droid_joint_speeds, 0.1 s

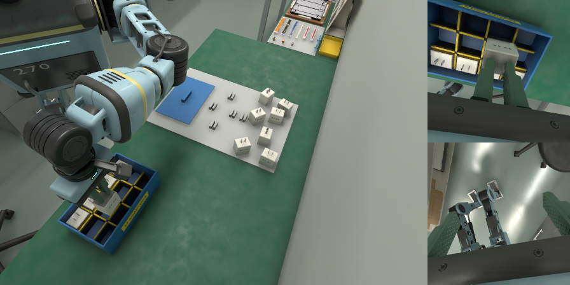R joints 152 75 -76 141 -51 109 -91, 280 -298 258, 0 0 -100, -26 -97 0, 110. L joints 127 11 -81 68 -90 100 98, 602 52 153, -1 0 -100, 67 -75 -1, 13. Torso joints 311. Base. Camera 908 152 682, -51 29 -81, 43 90 5

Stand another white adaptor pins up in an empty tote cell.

[0.00, -0.01, 0.00, 0.00, 0.00, 0.00, 0.01, 0.00, 0.02, -0.52, -0.02, -0.67, -0.03, -0.06, -0.25, 1.00, 0.000, 0.000, 0.000, 0.00]
